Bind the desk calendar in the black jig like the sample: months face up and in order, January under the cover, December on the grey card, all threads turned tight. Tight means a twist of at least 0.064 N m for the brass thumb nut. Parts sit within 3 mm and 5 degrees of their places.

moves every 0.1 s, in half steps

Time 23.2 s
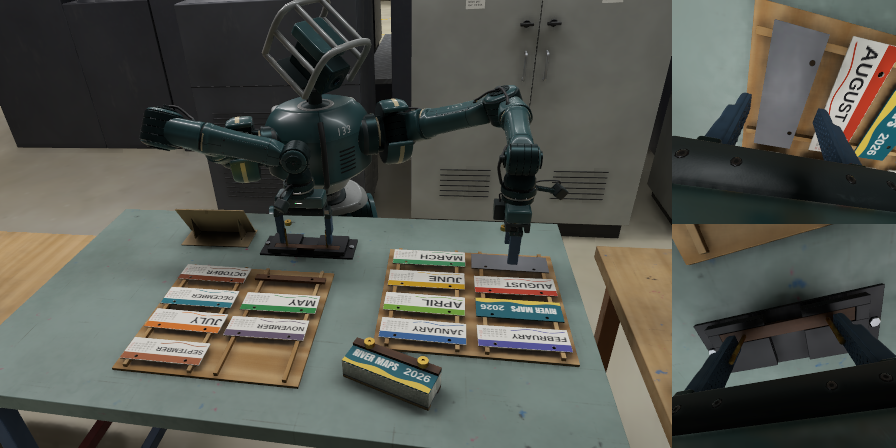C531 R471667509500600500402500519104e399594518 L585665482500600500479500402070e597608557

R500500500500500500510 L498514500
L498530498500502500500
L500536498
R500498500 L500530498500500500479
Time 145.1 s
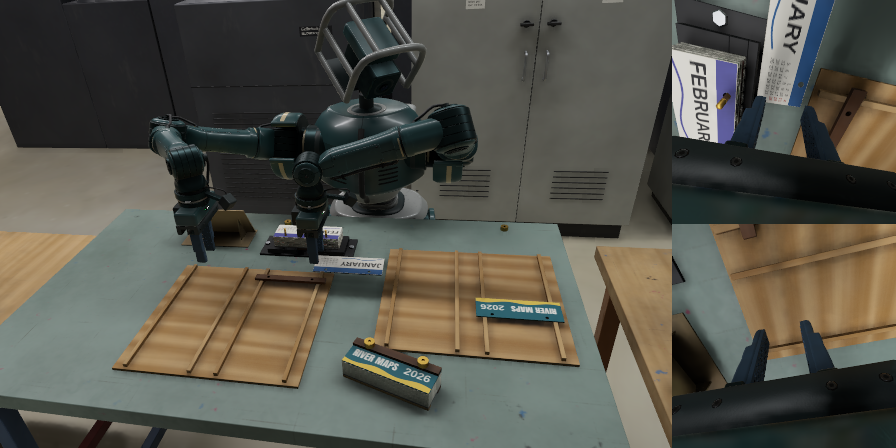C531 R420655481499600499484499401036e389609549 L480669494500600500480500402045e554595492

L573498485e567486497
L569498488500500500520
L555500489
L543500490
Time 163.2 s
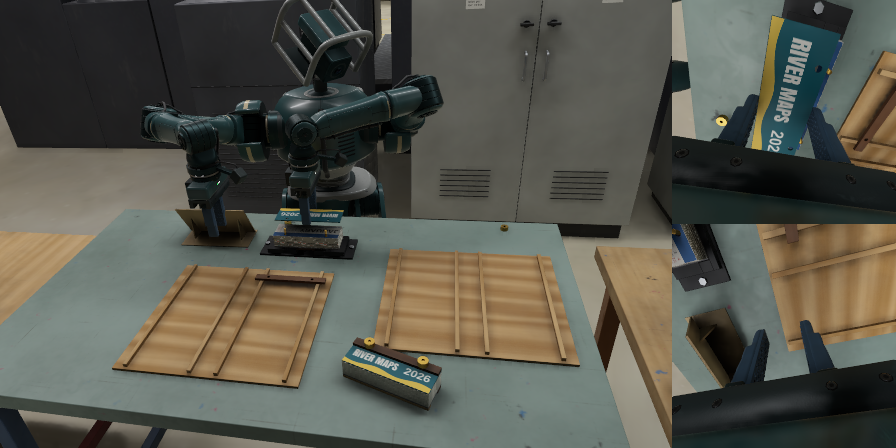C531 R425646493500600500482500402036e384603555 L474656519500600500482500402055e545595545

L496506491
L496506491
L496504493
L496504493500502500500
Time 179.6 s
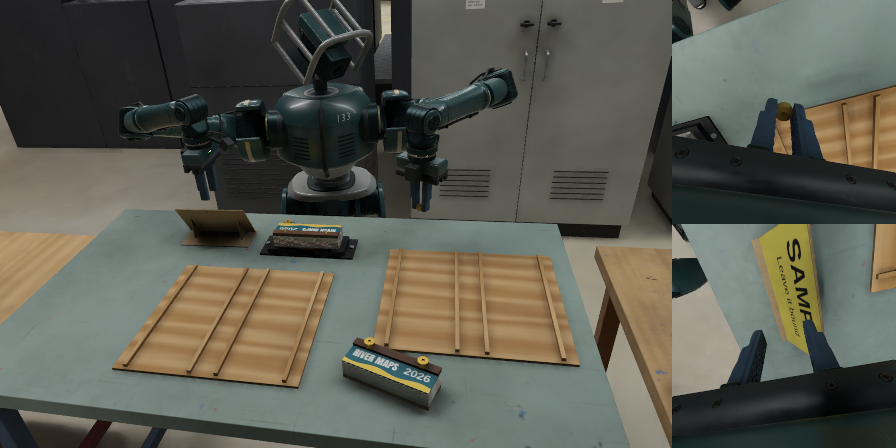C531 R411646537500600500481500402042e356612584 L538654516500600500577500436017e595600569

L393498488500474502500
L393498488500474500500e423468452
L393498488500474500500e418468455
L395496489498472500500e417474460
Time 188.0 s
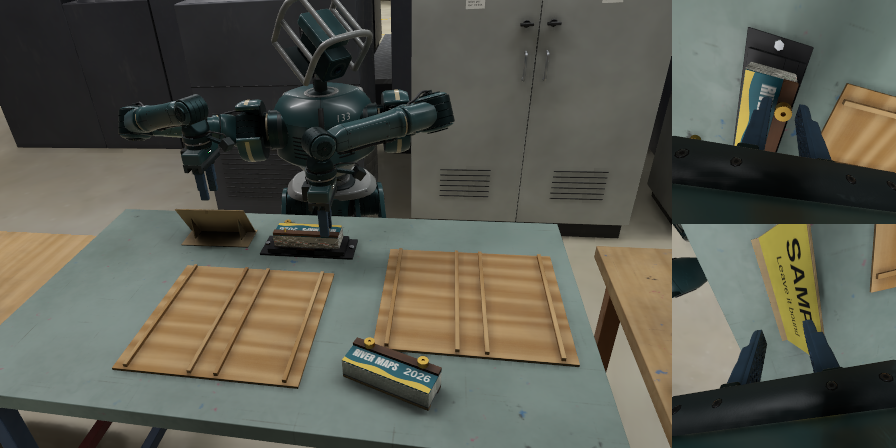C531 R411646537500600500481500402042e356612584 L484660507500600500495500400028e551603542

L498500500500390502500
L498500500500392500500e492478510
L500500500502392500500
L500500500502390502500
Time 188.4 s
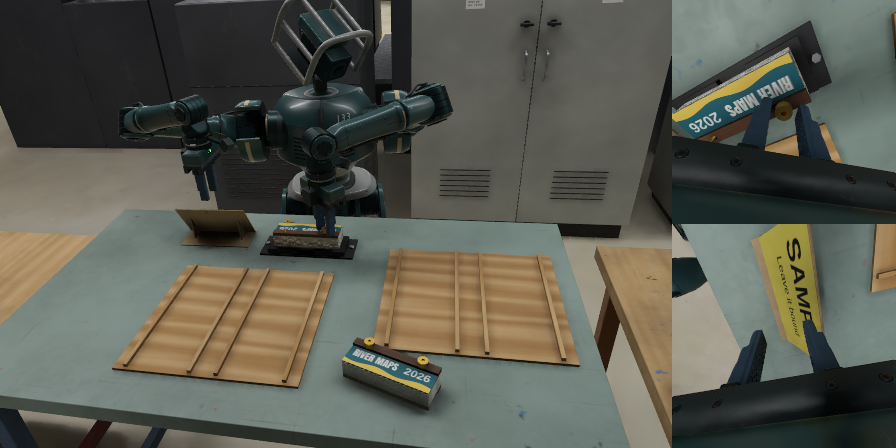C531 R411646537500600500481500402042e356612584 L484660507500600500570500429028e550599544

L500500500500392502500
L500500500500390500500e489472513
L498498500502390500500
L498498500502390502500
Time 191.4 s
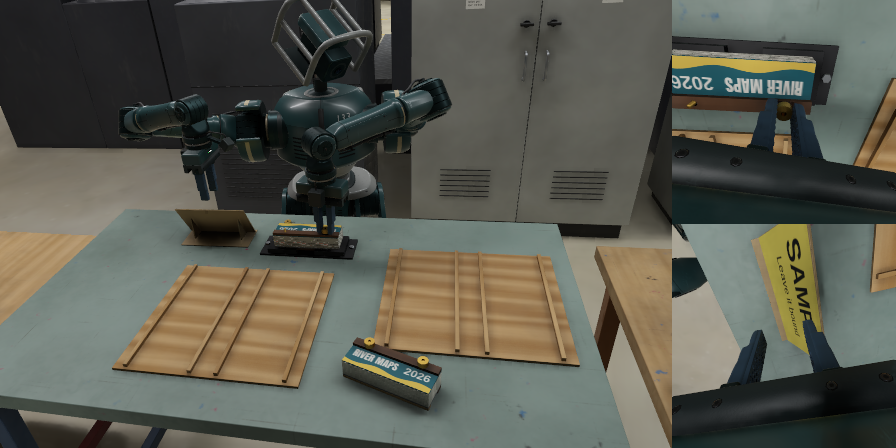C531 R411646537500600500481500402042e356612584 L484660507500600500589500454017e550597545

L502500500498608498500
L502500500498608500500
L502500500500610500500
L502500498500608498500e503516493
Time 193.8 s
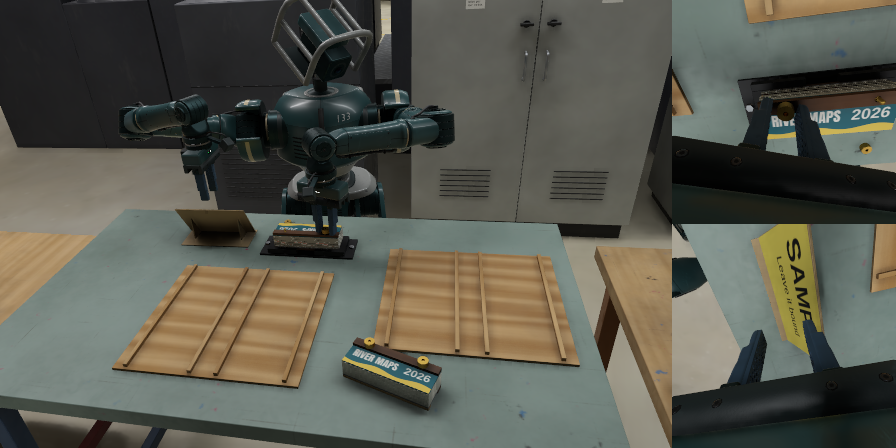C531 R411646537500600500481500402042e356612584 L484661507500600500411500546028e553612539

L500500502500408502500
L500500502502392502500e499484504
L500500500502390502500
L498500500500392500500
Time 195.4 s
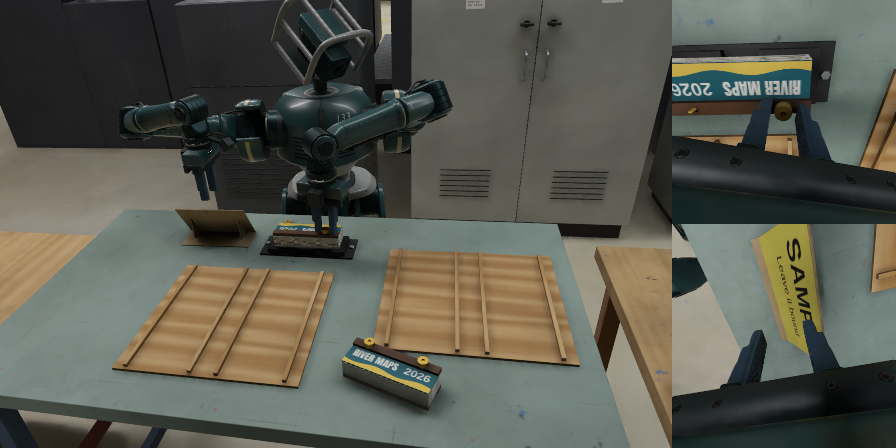C531 R411646537500600500481500402042e356612584 L484661507500600500594500467028e550597544

L498500500502388500500e487474513
L498500500502392500500
L500498500500390500500
L500498500500390502500
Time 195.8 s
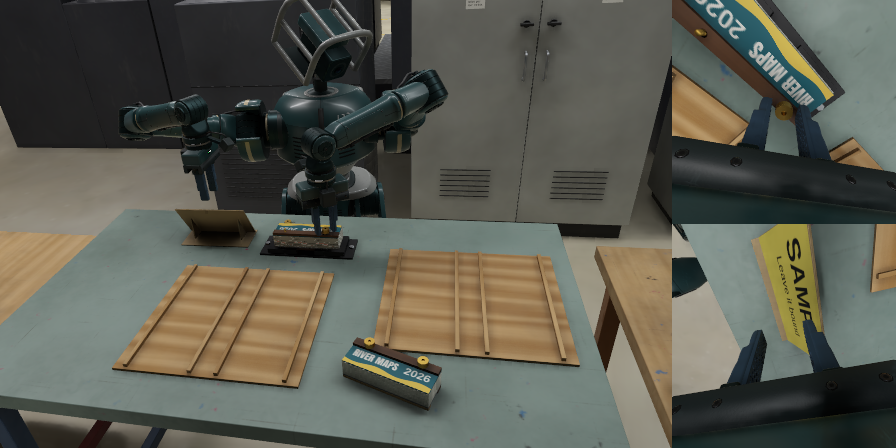C531 R411646537500600500481500402042e356612584 L484661507500600500588500547028e547592547

L500500500500390502500
L500500500502392500500
L500500500502392500500e478472519
L498500500502390502500
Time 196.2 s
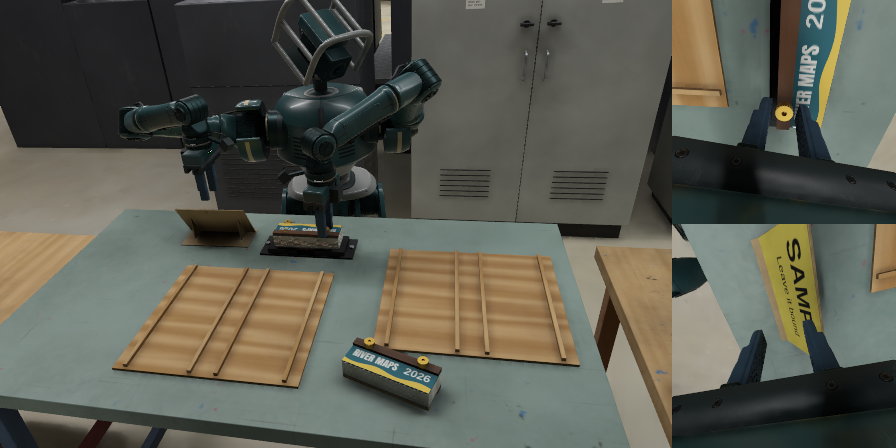C531 R411646537500600500481500402042e356612584 L484661507500600500526500597028e544587550

L500500502500396502472
L500500500500430500500
L500500500500466500500
hold
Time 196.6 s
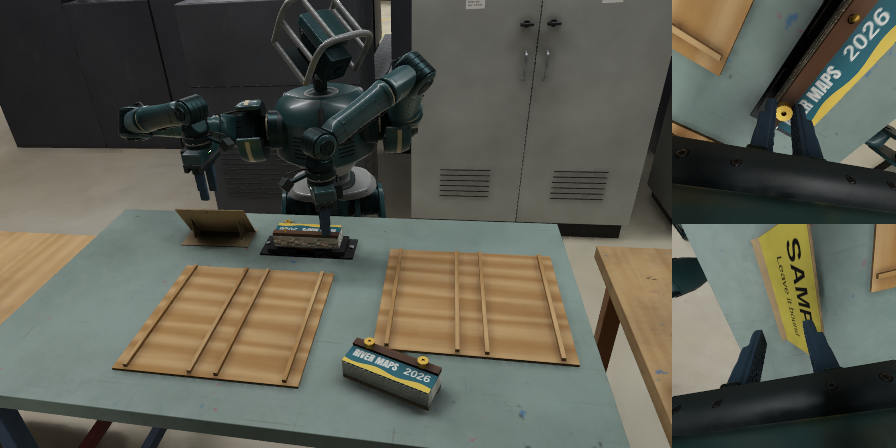C531 R411646537500600500481500402042e356612584 L484661507500600499482501598017e541583553

hold
hold
hold
L500500500500526500500
L500500500500556500500
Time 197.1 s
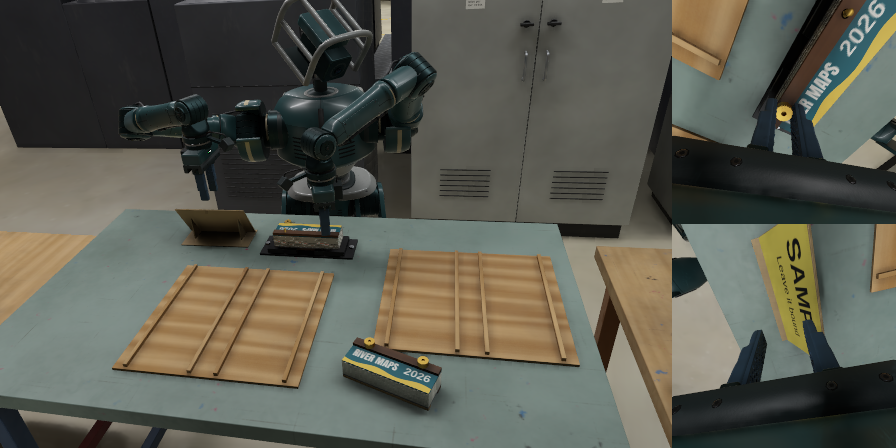C531 R411646537500600500481500402042e356612584 L484661507500600499495501600017e541584553

L500500500500582500500
L500500500500600498500
L500500500498608498500
L500500500498610500500
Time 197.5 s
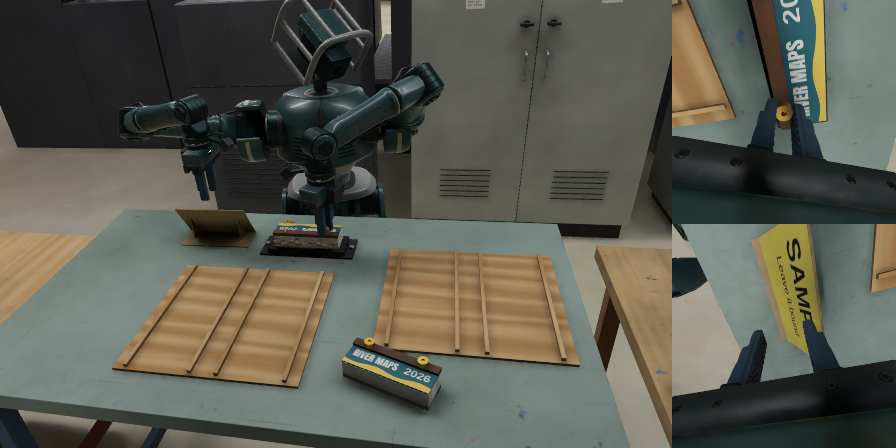C531 R411646537500600500481500402042e356612584 L484661508500600500565500576017e545589549

L502500500498612500500
L502500498498610500500e512520489
L502500498498610500500
L500502498498610498500
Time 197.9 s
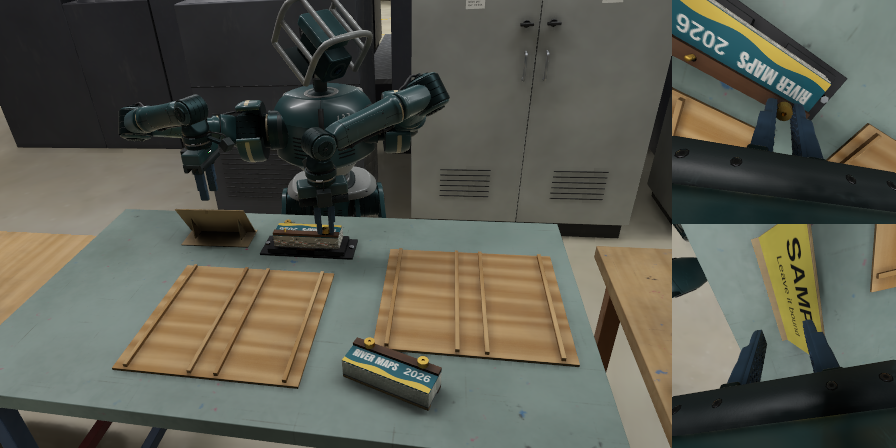C531 R411646537500600500481500402042e356612584 L484661507500600500600500503017e548594546

L500502498498610498500
L502500500500612500500
L502502500500610500500
L502502500498612500500e506518490
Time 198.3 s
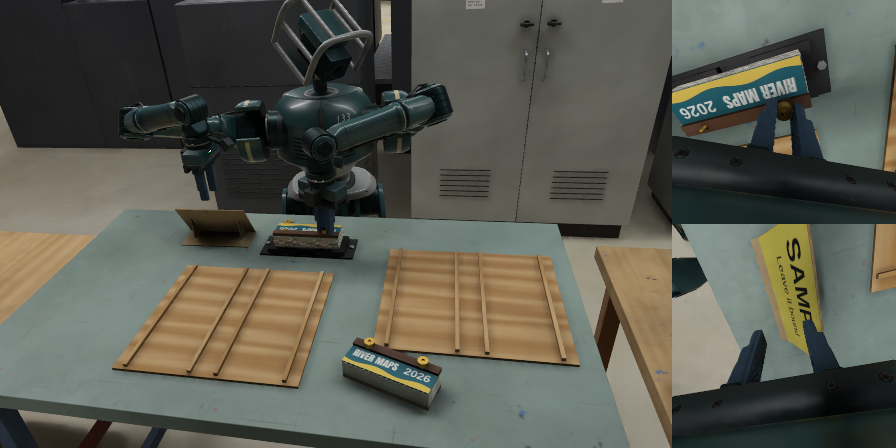C531 R411646537500600500481500402042e356612584 L484661507500600500569500428017e550600544

L502502500498610500500
L502502500498610498500
L502502500498612498500
L502502500500610498500
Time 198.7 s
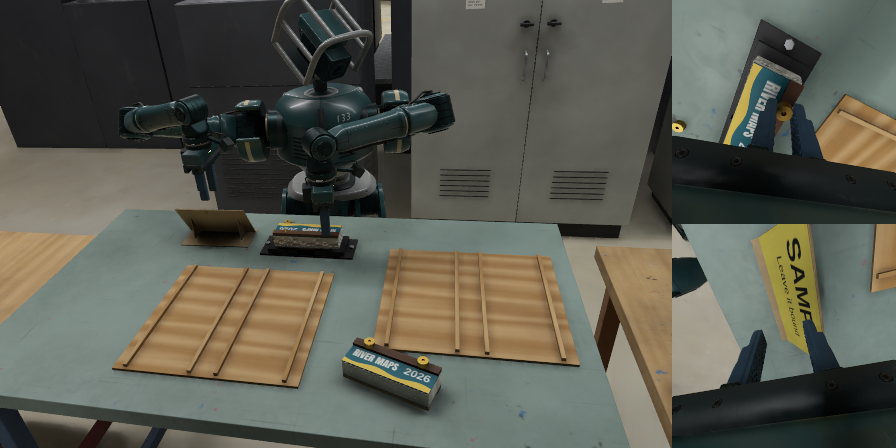C531 R411646537500600500481500402042e356612584 L484661507500600500494500400017e552604542

L502502500500612498500
L502502500500612498500e501512496
L502502500498610498500
L502502500498612498500
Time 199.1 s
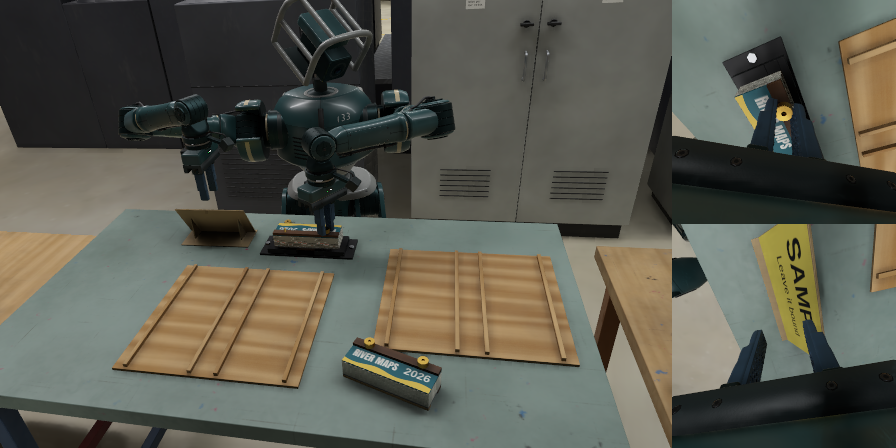C531 R411646537500600500481500402042e356612584 L484661507500600499422500438017e552607541

L502502500500612500500
L502502500500612500500
L502502500500610498500
L502504500498608498500e499510496
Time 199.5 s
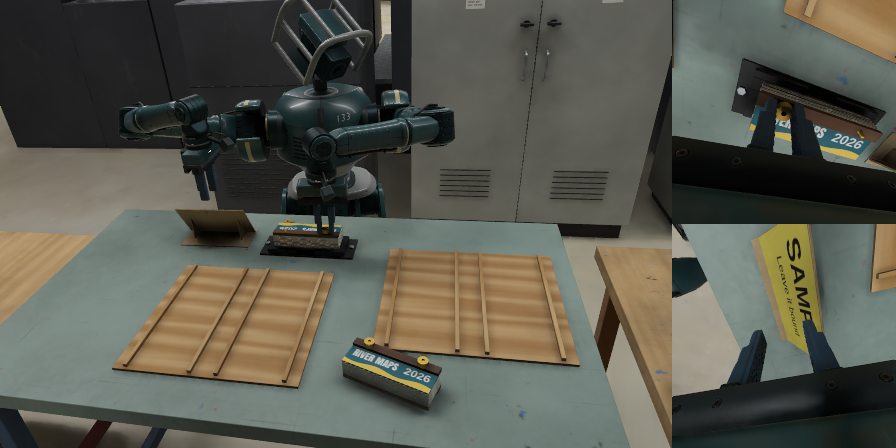C531 R411646537500600500481500402042e356612584 L484661507500600500401500517017e553611539

L502502500500592498500
L502502500500568500500
L502502500500538500500
hold
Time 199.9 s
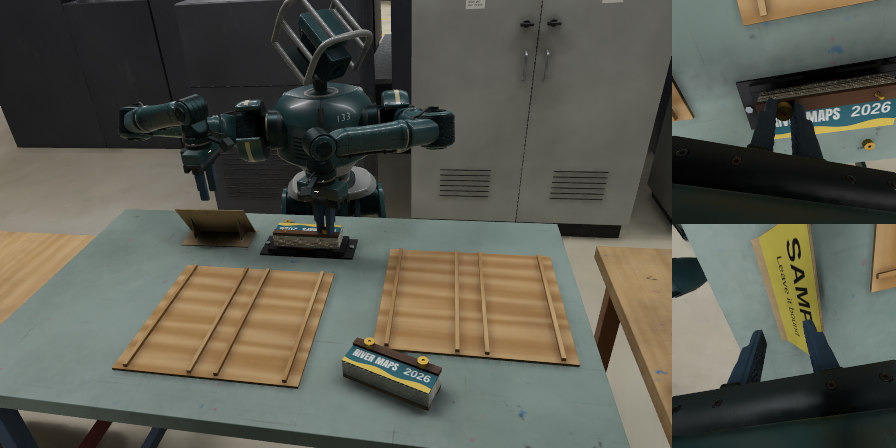C531 R411646537500600500481500402042e356612584 L484661507499600500417500556017e553613539

hold
L500500500500500500500
hold
hold
hold
L500500500500500500500
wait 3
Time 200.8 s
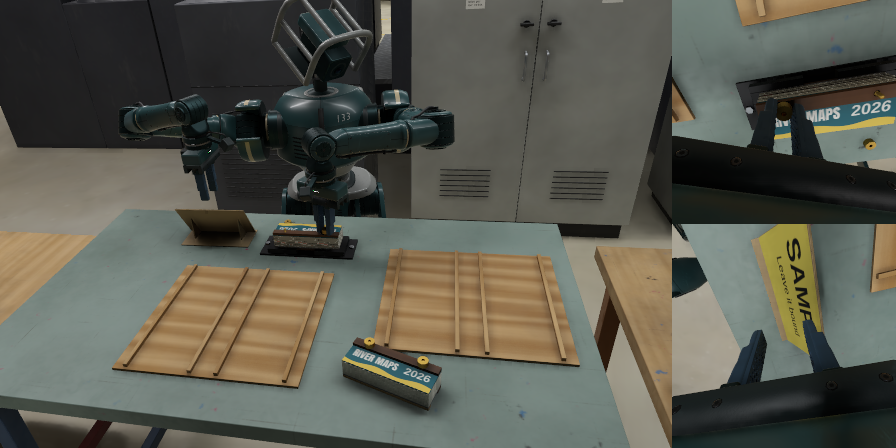C531 R411646537500600500481500402042e356612584 L483661507500600500417500556017e552613539

L500500500500498500511
L502502500500492500500
L502502500500478500500
L502502500500444500500
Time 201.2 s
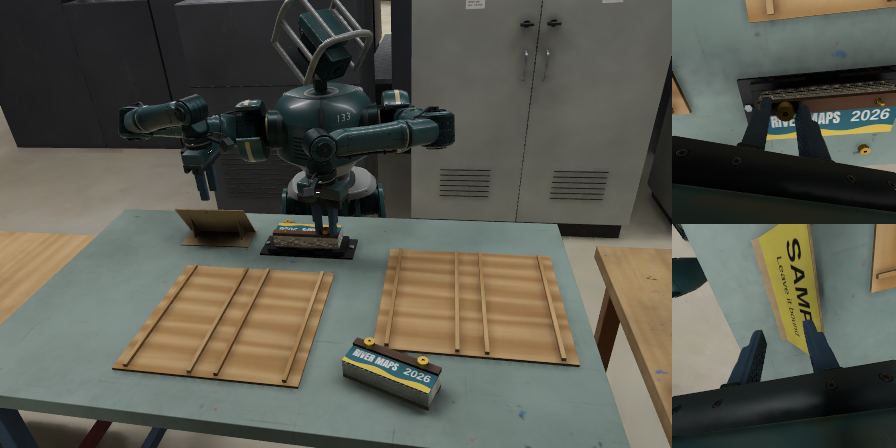C531 R411646537500600500481500402042e356612584 L484661507500600500410500545028e553613539

L500500500500410500500
L500500500502392502500
L500500500502388502500
L500500500500390500500e499482506
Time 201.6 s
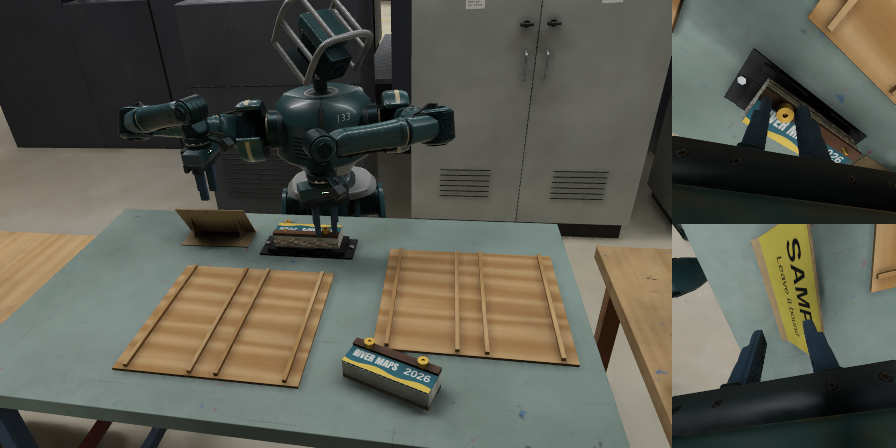C531 R411646537500600500481500402042e356612584 L484661507500600500405500467028e553611539

L498498502500392500500
L500498500500390502500
L500500500500390502500
L500500500502390502500
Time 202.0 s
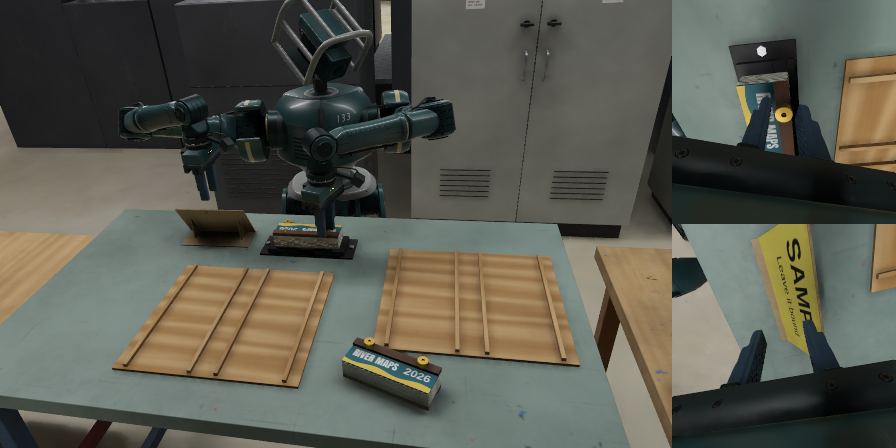C531 R411646537500600500481500402042e356612584 L484661507500600499460499409028e552607541

L500500500502388502500e495478507
L500500500500390500500
L498500500500392500500
L498500500502392502500
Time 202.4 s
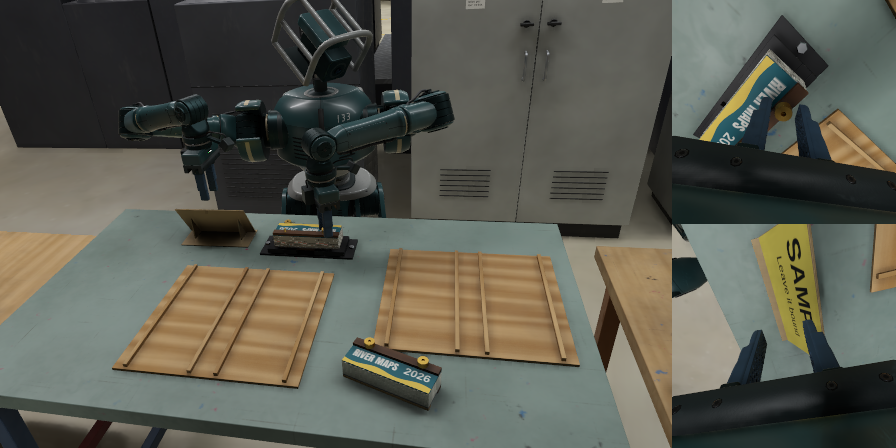C531 R411646537500600500481500402042e356612584 L484661507500600500541500409028e551603542

L500500500502392502500
L500500500500390500500
L500500500500390500500e492474510
L500500500502390502500
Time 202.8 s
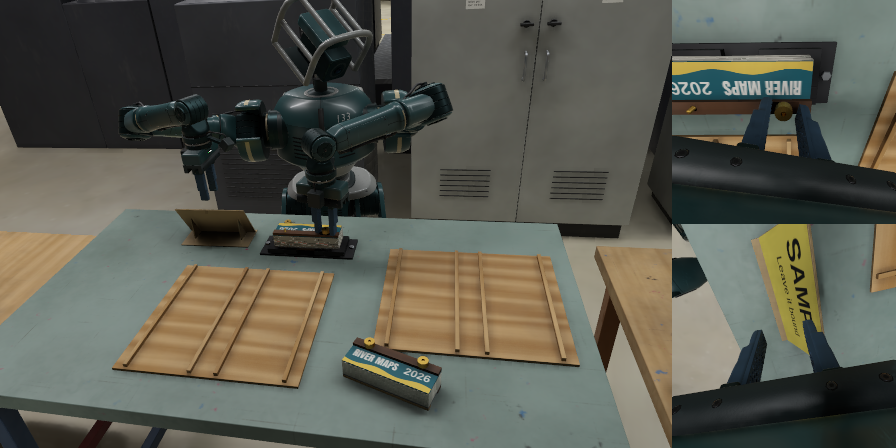C531 R411646537500600500481500402042e356612584 L484661507500600500594500467028e550599544

L500498500502390502500
L500500500500388500500
L500500500500388500500
L498500500502390500500e485474516
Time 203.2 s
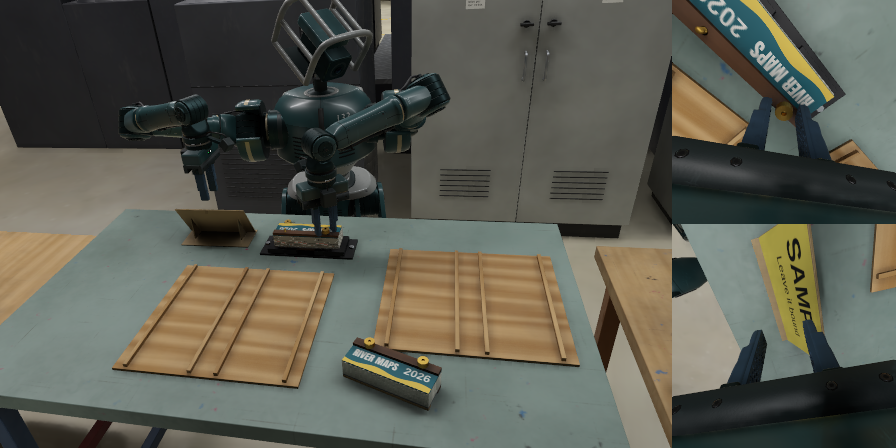C531 R411646537500600500481500402042e356612584 L484661507500600500588500548028e549594546

L500500500502392502500
L500498500500392502500
L500498500502390500500
L498500500502390500500
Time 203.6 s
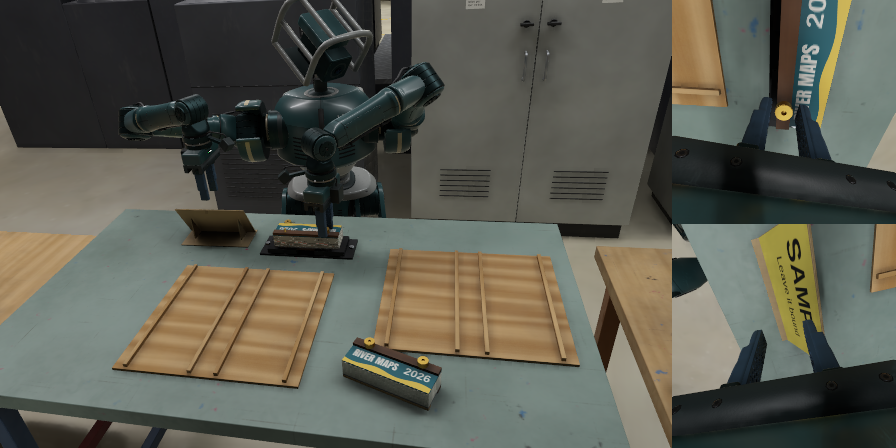C531 R411646537500600500481500402042e356612584 L484661507500600500525500597028e545589549

L498500500500396500472
L500500502500430502500
L500500500500466502500
hold
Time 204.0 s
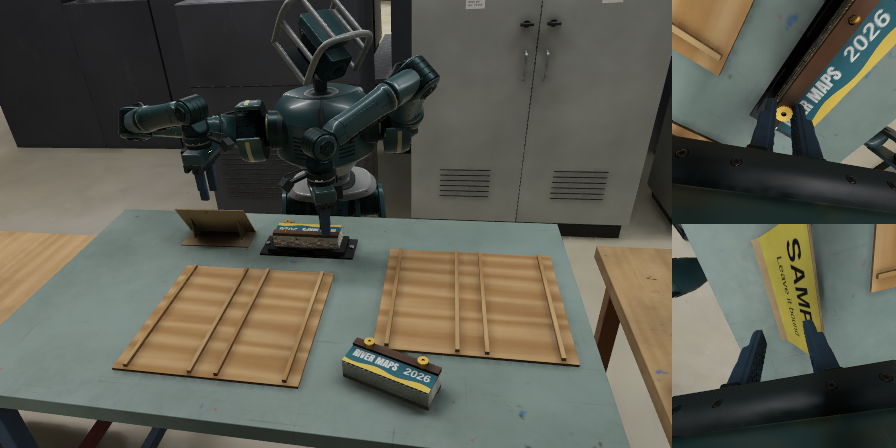C531 R411646537500600500481500402042e356612584 L484661507500600499480501598017e543585551

hold
hold
L500500500500526500500
L502502500500556498500
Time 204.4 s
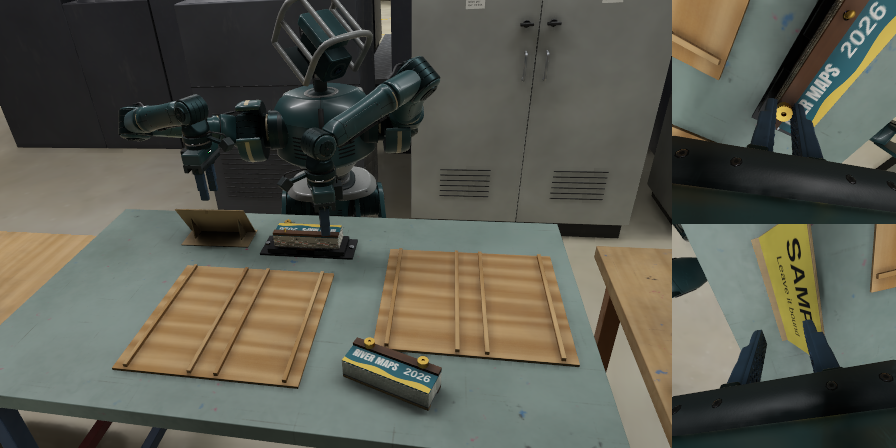C531 R411646537500600500481500402042e356612584 L484661507500600500494500600017e543586551

L502502500500582498500
L502502500500600498500e513518487
L502502500498608500500
L502502500498612500500
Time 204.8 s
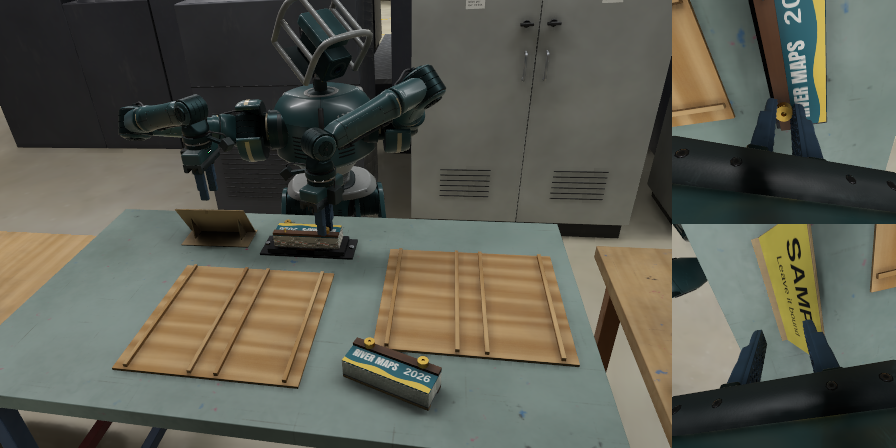C531 R411646537500600500481500402042e356612584 L484661508500600500564500577017e546590548

L502502498498612498500
L502502498498610498500
L502502498498612500500
L502502498498612500500
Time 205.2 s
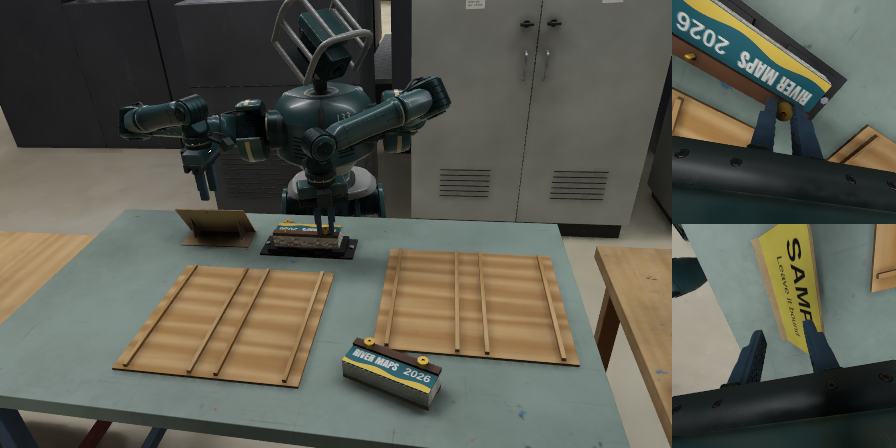C531 R411646537500600500481500402042e356612584 L484661508500600500600500505017e549596545

L502502498498612500500e508518492
L502502498498612500500
L502502498498612498500
L502502498498612498500
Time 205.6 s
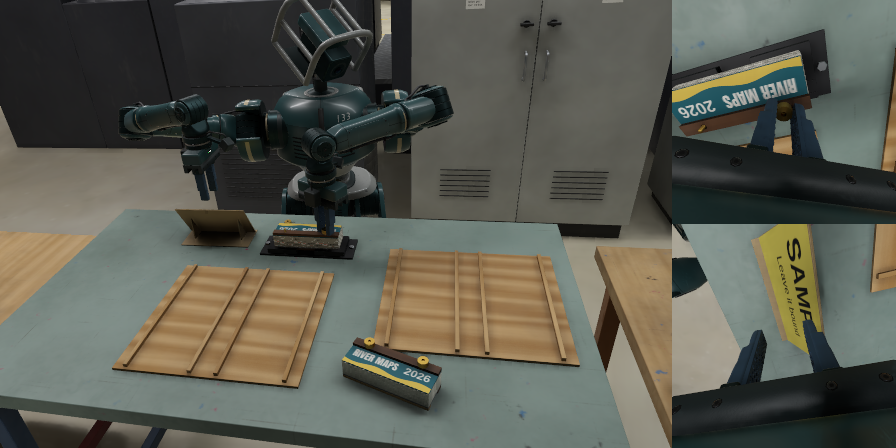C531 R411646537500600500481500402042e356612584 L484661507500600500570500428017e551600543

L502502498498612500500
L502502500498610500500
L500502500498612498500
L500502500500612498500e501514496
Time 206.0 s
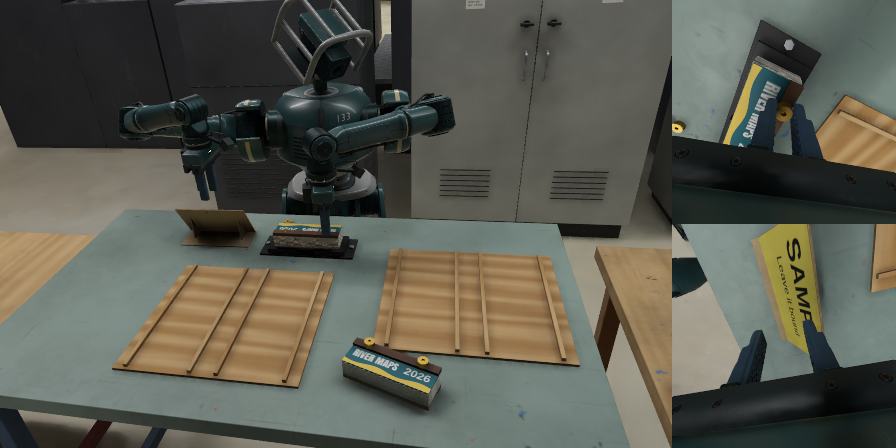C531 R411646537500600500481500402042e356612584 L484661507500600500494500400017e552605541

L500502500500610498500
L500502500498612498500
L502502500500612500500
L502502500500612500500
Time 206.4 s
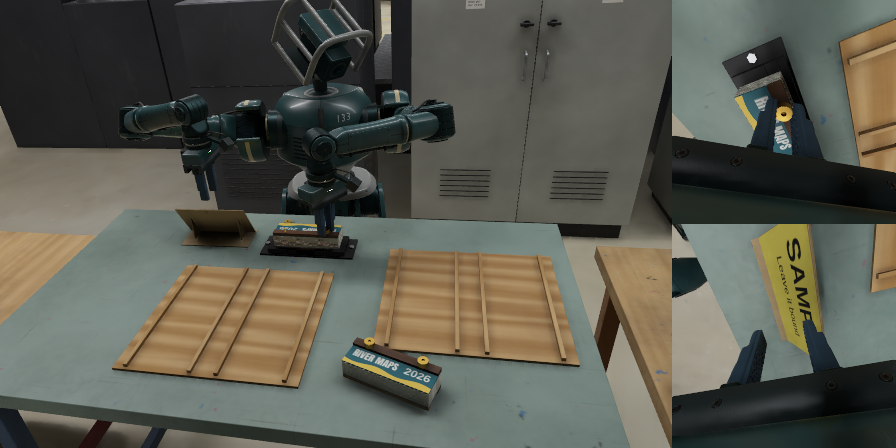C531 R411646537500600500481500402042e356612584 L484661507500600500422500438017e553609540

L502504500500612498500e501514496
L502504500498612498500
L502504500500612498500
L502504500500610498500
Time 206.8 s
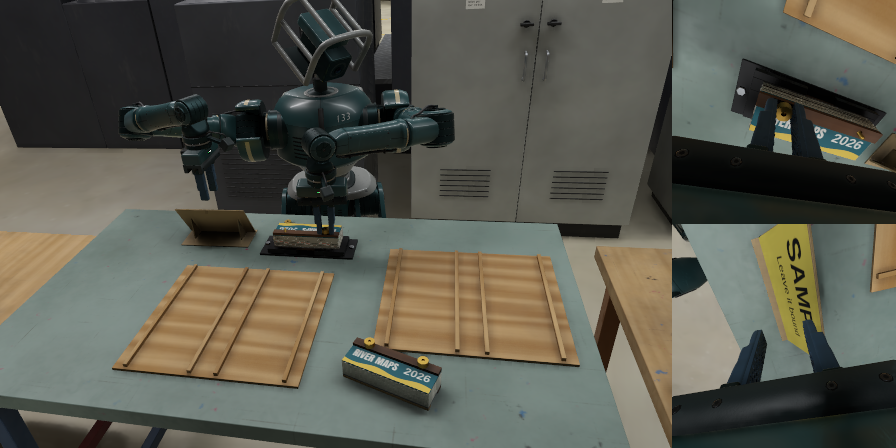C531 R411646537500600500481500402042e356612584 L484661507500600500401500516017e553612539

L502504500500592500500
L504504499500568500500e502504500
L504504499500538500500
hold
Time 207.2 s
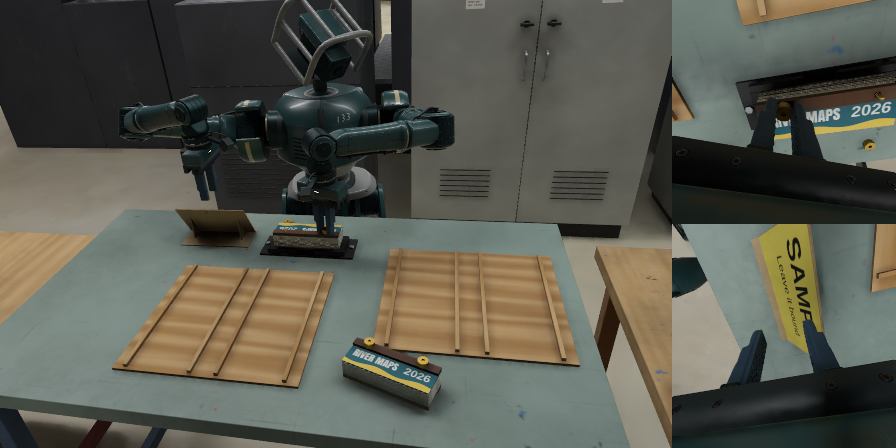C531 R411646537500600500481500402042e356612584 L483661507500600500417500556017e553613539

hold
L500500500500500500500
hold
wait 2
L502502500500492500511
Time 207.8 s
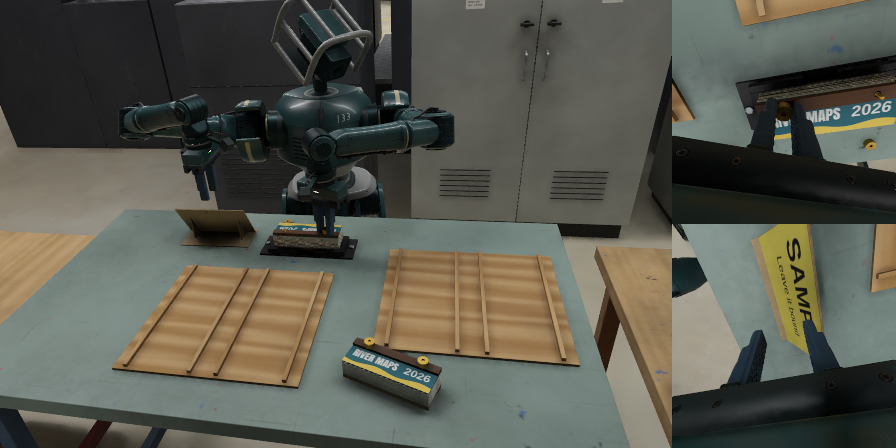C531 R411646537500600500481500402042e356612584 L483661507500600500417500555017e553613539

L504504499500478500500
L504504499500442500500
L500500500500408502500
L498498500502394502500
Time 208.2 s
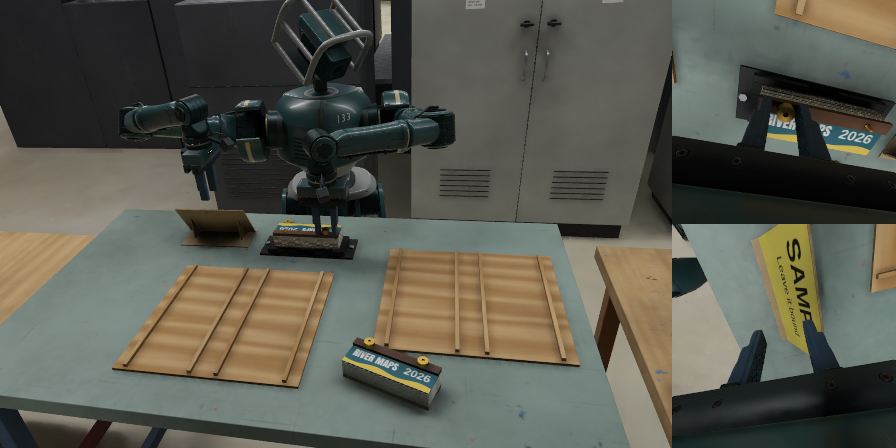C531 R411646537500600500481500402042e356612584 L484661507500600499402500518028e553612539

L500498500502390502500
L500500500502390500500e499482506
L500500500500390500500
L498500500500388500500
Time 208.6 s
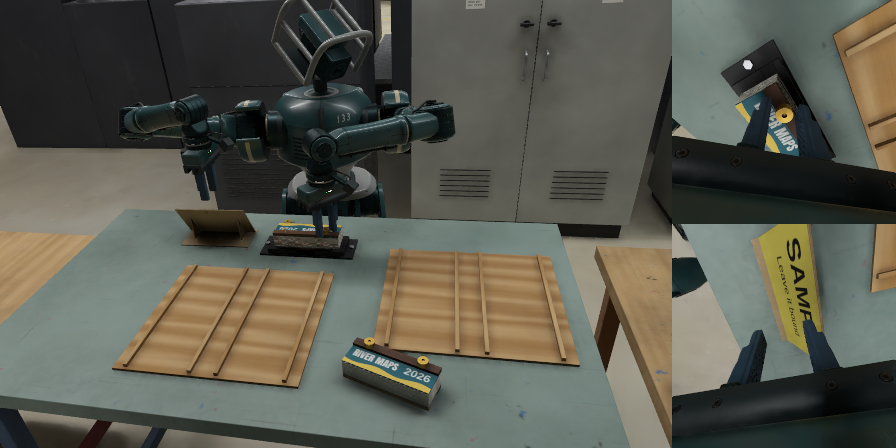C531 R411646537500600500481500402042e356612584 L484661507500600499426500432028e552609540

L500500500500388502500
L500500500500390502500
L500500500502392502500e497480507
L498500500502390502500
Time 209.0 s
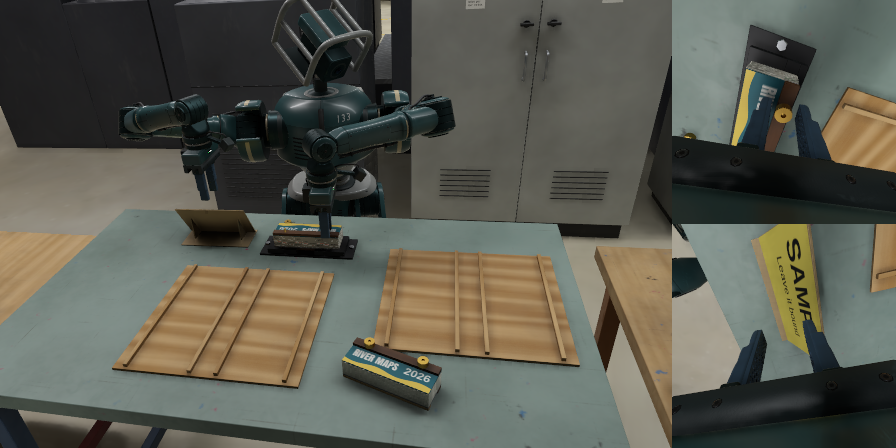C531 R411646537500600500481500402042e356612584 L484661507500600500500500400028e552606541

L500498500500390500500
L500500500500392500500
L498500500500390502500
L500500500502390502500
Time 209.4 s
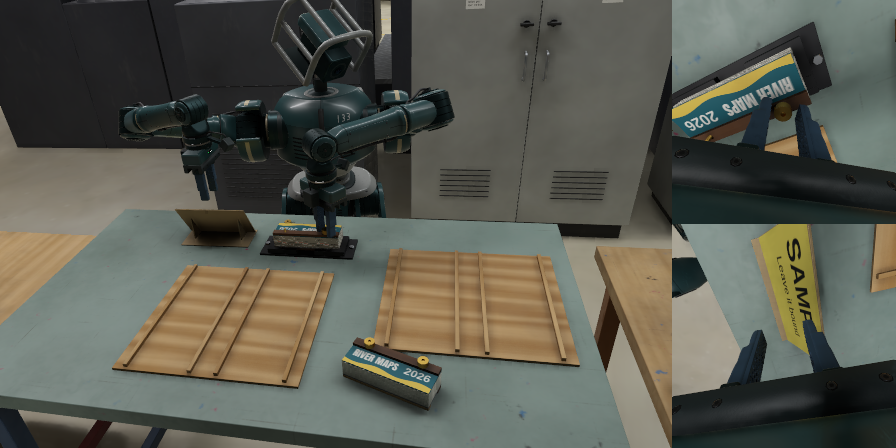C531 R411646537500600500481500402042e356612584 L484661507500600499574500433028e551602543

L500500500502390502500e492476510
L500500500502390500500
L500498500500390500500
L500500500500392500500
